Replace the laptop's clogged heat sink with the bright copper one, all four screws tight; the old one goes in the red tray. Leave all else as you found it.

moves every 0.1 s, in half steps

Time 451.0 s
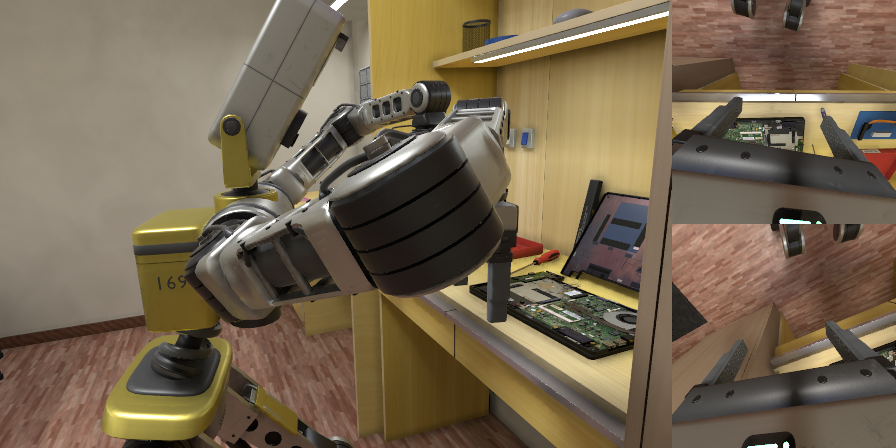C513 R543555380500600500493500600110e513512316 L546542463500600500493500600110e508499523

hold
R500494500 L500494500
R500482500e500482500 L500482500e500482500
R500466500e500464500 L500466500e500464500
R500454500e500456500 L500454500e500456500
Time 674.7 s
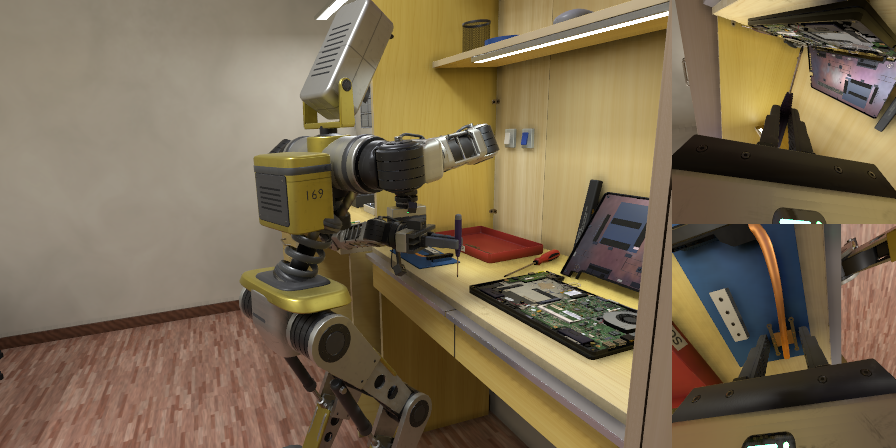C513 R551593575500600500404500472032e586513517 L566565483578500438562500578013e496581582

R500500500500500500460
R500500500500500500490
R500500500500500500490
R500500500500500500490
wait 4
R500494500
R500488500
R500482500
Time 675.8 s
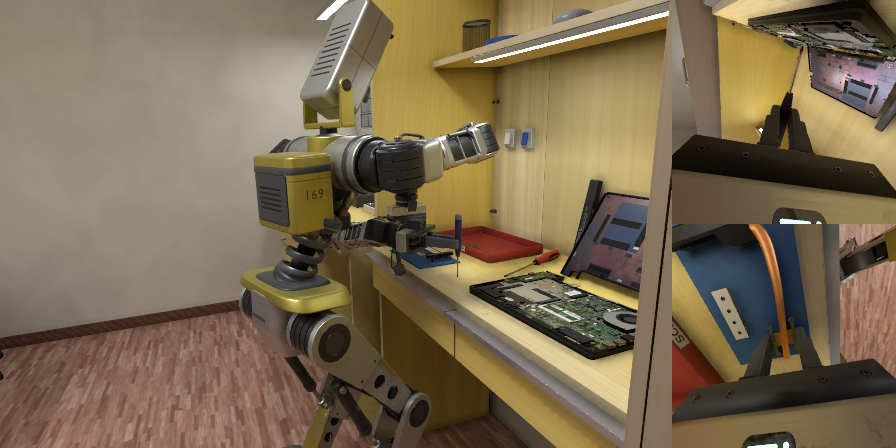C513 R551592575500600500404500472032e586513516 L566565483578500438562500578013e496581582

R500474500
R502454498e501470494
R508438492e508458483
R530448464e527462459
R555468436
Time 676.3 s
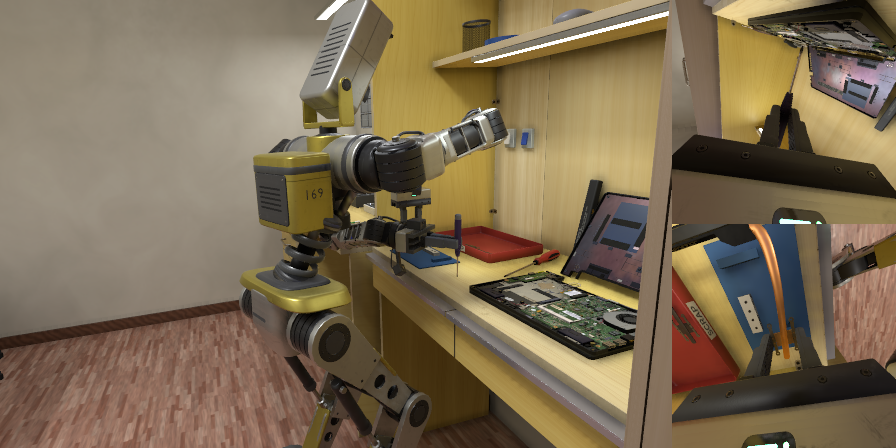C513 R554580572500600501404500472032e589505511 L566565483578500438562500578013e496580582

R571486419
R577496410
R578498406e545492395
R578498406e536492391
R576498406e526494389
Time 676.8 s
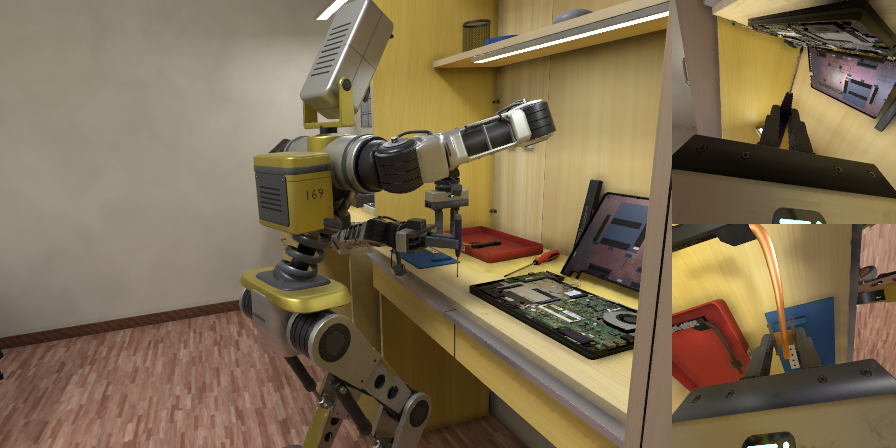C513 R577578545500600501404500472032e603502483 L566565483578500438562500578013e496580582

R576500404e516498389
R570500403
R565500400
R562502397
R558502394e478516385
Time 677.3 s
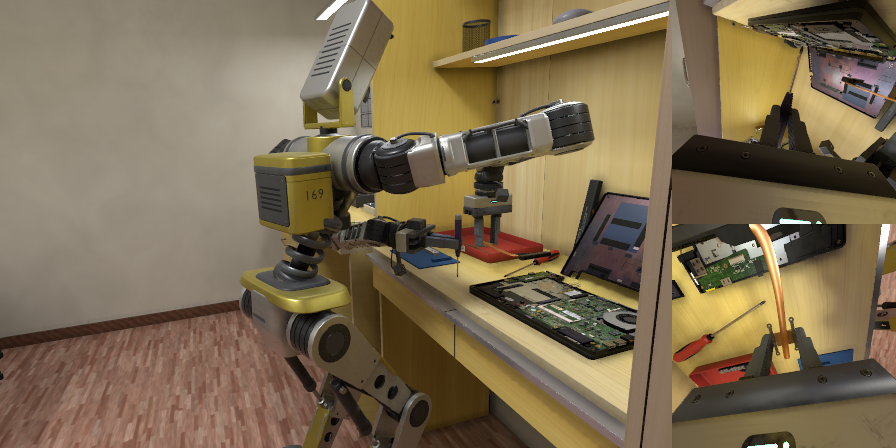C513 R595578517500600501404500472032e604505450 L566565483578500438562500578013e496581582

R552504393e468518386
R547504389498498500500e457524388
R543504387
R539504386
R534506383
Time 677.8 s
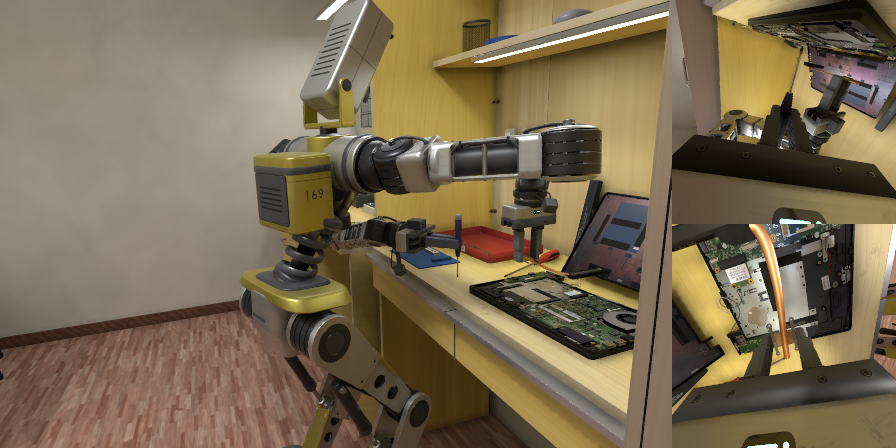C513 R607579486499600501404500471032e590513419 L566565483578500438562500578013e496581582

R534506383498498498500
R534506383
R531506386
R526510401498500500500
R521516423
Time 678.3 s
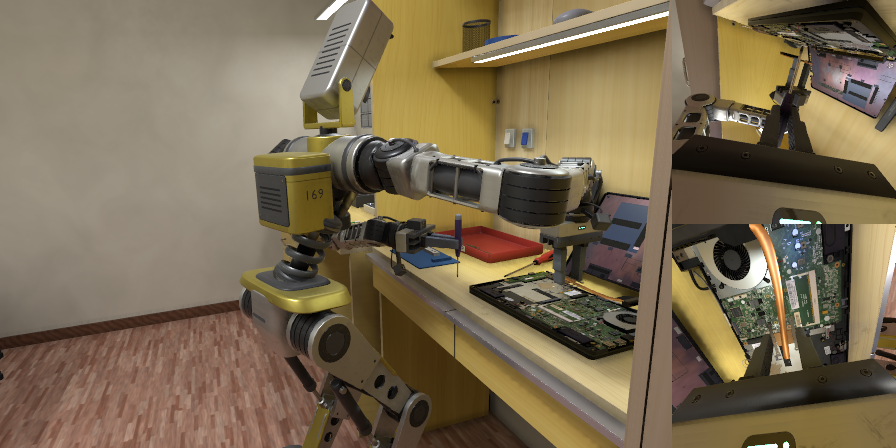C513 R615582456500600501405500470032e570526401 L566565483578500438562500578013e496581582

R514528454e476516489
R509540479498500500500
R504540493
R501530496
R500514500
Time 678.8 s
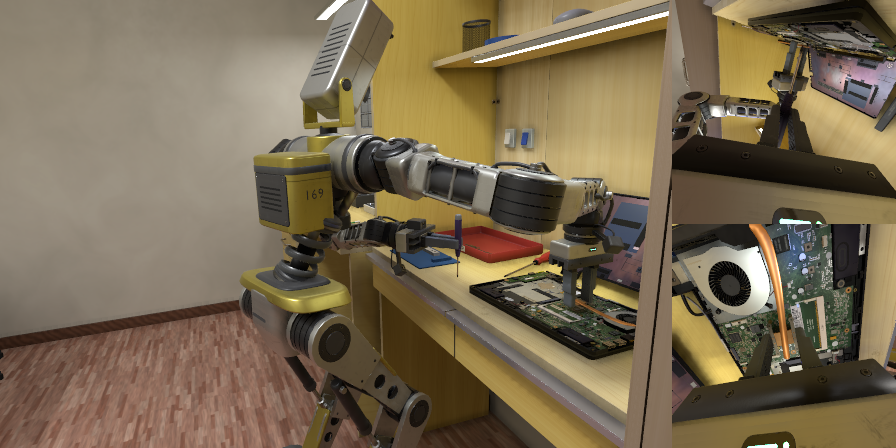C513 R616591451500600500405500469032e567527400 L566565483578500438562500578013e496581582

hold
hold
hold
R502504502
R502508502
hold
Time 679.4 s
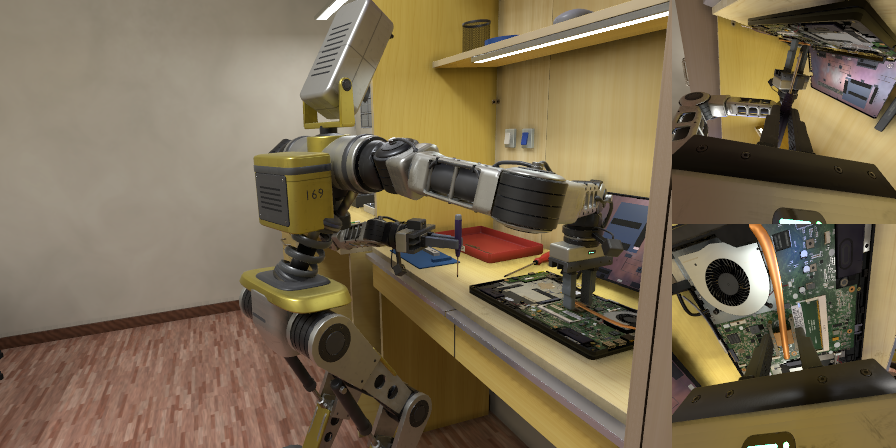C513 R617592452500600500405500469032e567527400 L566565483578500438562500578013e496581582

hold
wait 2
R500500498
R500500498500498500500
hold
hold
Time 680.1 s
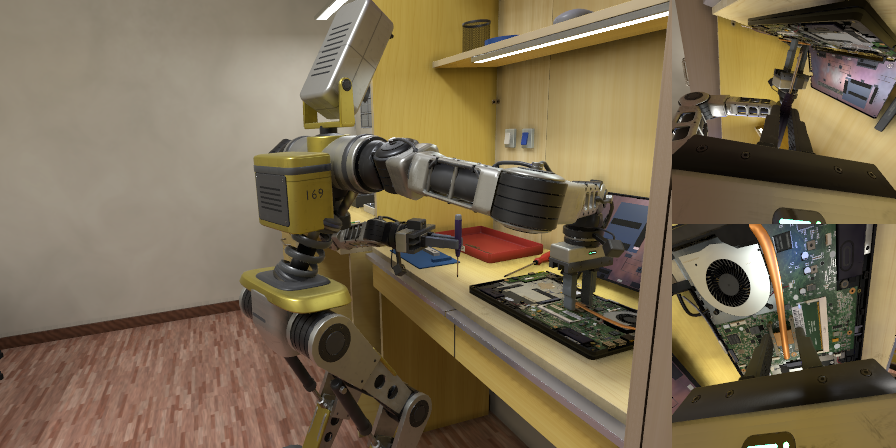C513 R617592452500600500405500469032e567527400 L566565483578500438562500578013e496581582

R500502500500502500500
R498506500
R498508500
R500506500
R502504500
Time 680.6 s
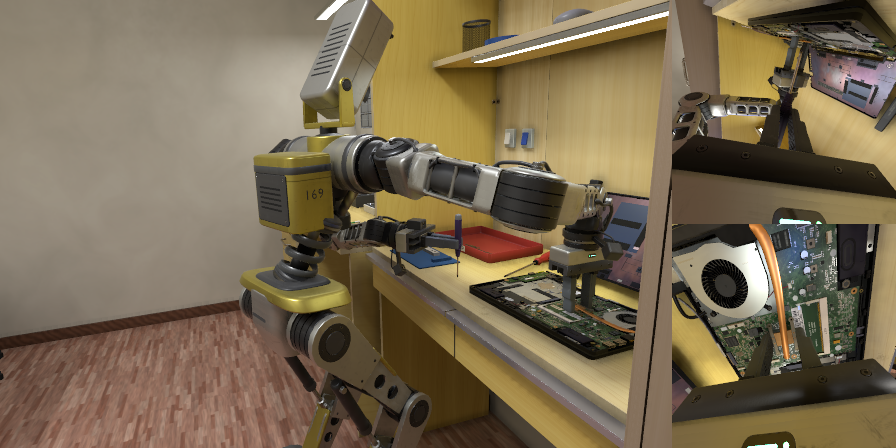C513 R616594451500600500405500469032e567527400 L566565483578500438562500578013e496581582

R500504500
R500504500
R500504500
hold
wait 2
R500502500500500500510
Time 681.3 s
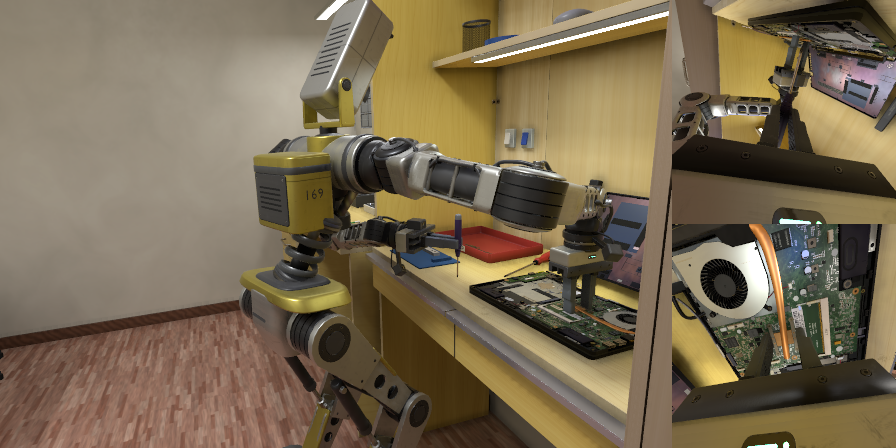C513 R617594452500600500405500469032e568526400 L566565483578500438562500578013e496581582

hold
hold
R498500500
hold
R500492500
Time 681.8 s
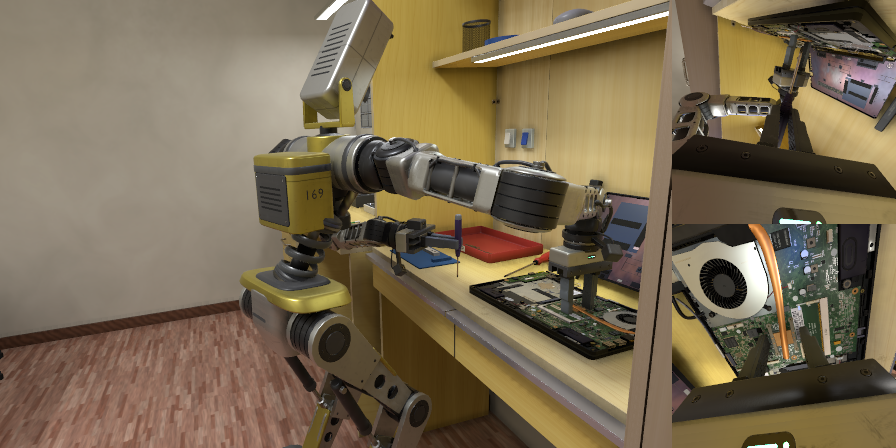C513 R616594451500600500405500469042e567527400 L566565483578500438562500578013e496581582

R500480500
R500462502
R497444505 L504500501
R487422520 L517500498500498500500
R481408533 L534498495500494500500
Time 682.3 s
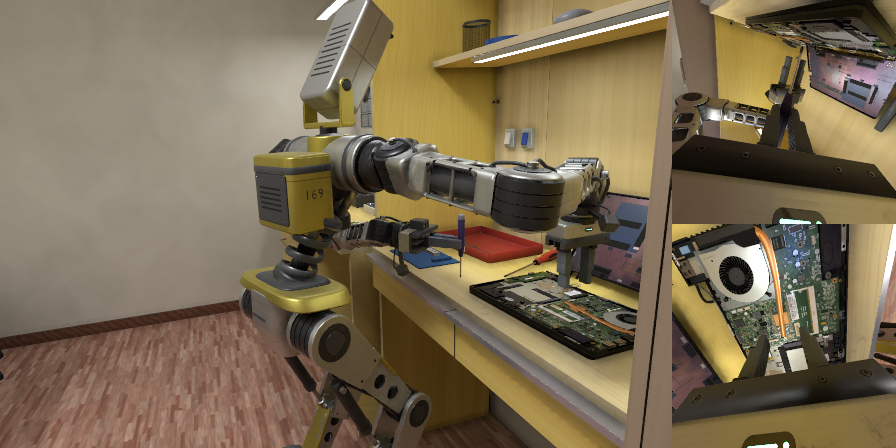C513 R614578454500600500405500469042e567527400 L569565483579500439561500579013e497580581

R477404538 L559496491500488500500
R475404540 L581494487500484500500
R473404539 L589492487500482500500
R475404540500502500497 L589492487500482500500e543488444
R472414545500506502500 L578494488500484500500e537484451
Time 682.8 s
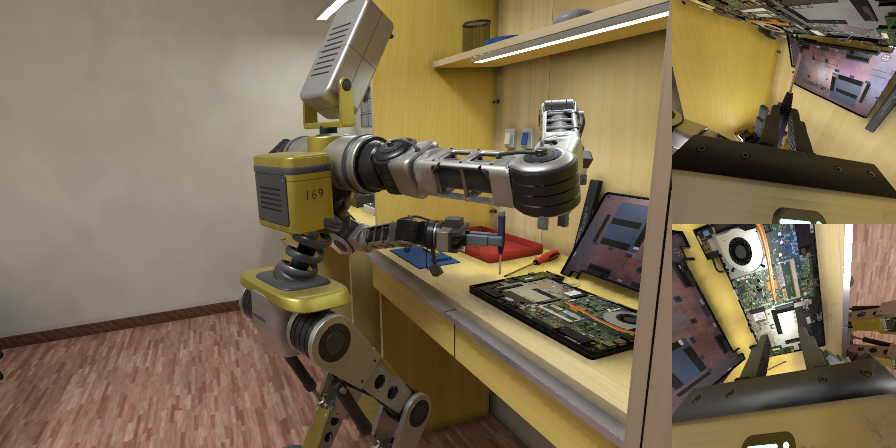C513 R608554464501600500405501470039e575522404 L589564479587500450550500587013e507579568

R469428548500514502492 L563496491500488500500
R468454550500522500500 L544498493500492500500
R469478548500528500497 L528498496500494500500
R475490538502524502500 L513498499
R484498525502516502500 L504500501
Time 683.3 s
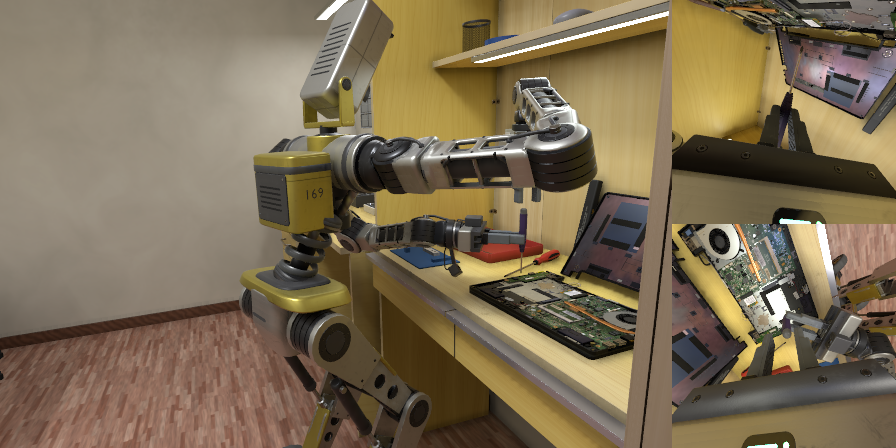C513 R600543477500600500400500490028e584514411 L600563478590500457543500590013e511577560

R493518513500508500500
R497540503 L500500500
R500560498
R500570498
R500558500
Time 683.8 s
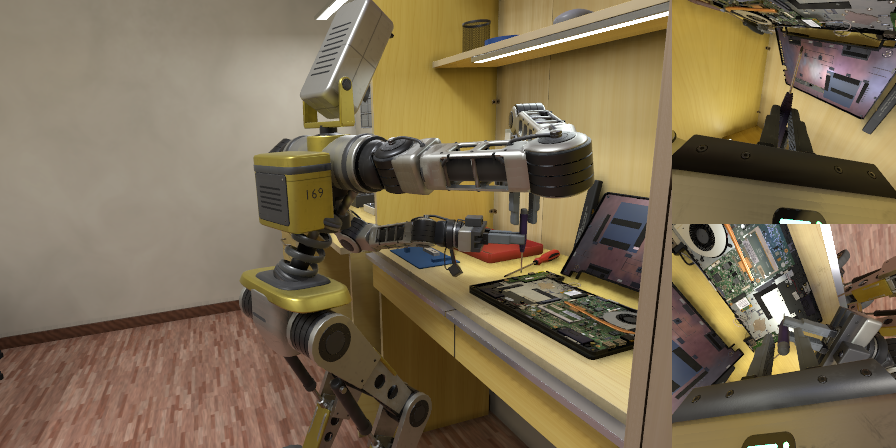C513 R599555478500600500400500493028e582516410 L600563478590500457543500590013e511577560

R500536500
R500516500
hold
R500500500
hold
R500500500500500500493
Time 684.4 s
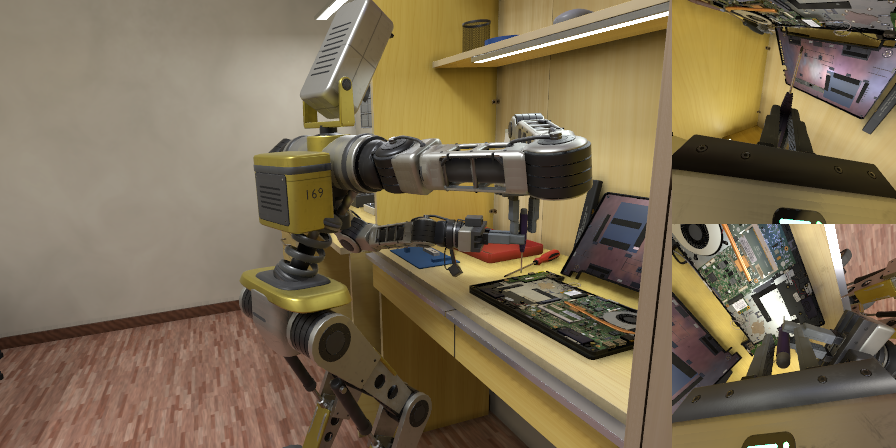C513 R599560478500600500400500492024e582517409 L600563478590500457543500590013e511577560

hold
R500500500500500500479
hold
hold
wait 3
L500500500500500500523
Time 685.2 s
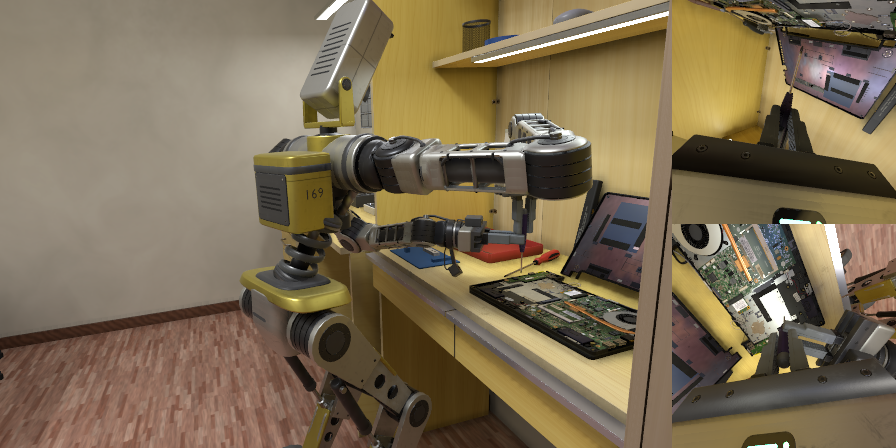C513 R599560478500600500400500492013e582517409 L600563478590500457543500590014e511577560

hold
hold
hold
L495500503
L484500507
L468500514
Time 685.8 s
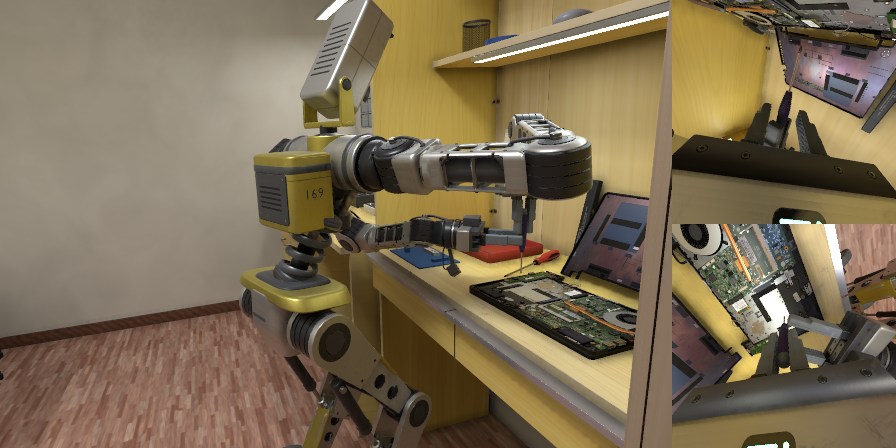C513 R599560478500600500400500492013e582517409 L599563478590500457543500590036e510578561

L452500522
L449500526
L454500523
L464500517e480506524
L475500511
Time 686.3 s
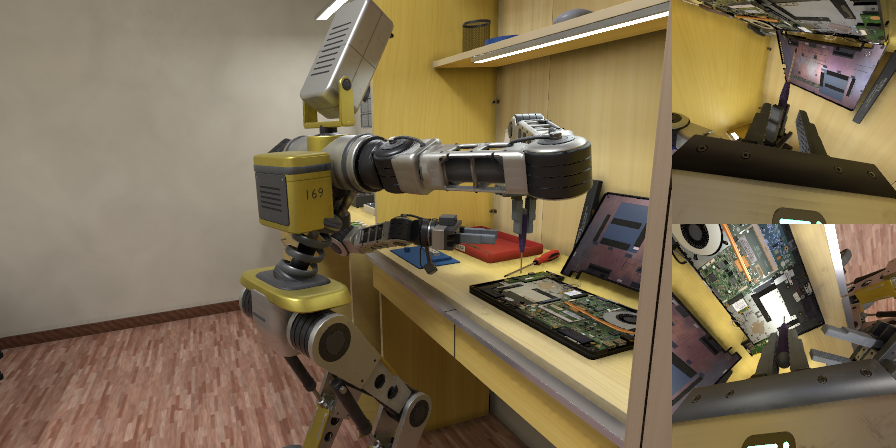C513 R599560478500600500400500492013e582517409 L586563484590500457543500590036e503581569

L486500507
hold
hold
hold
R494500517500510500500
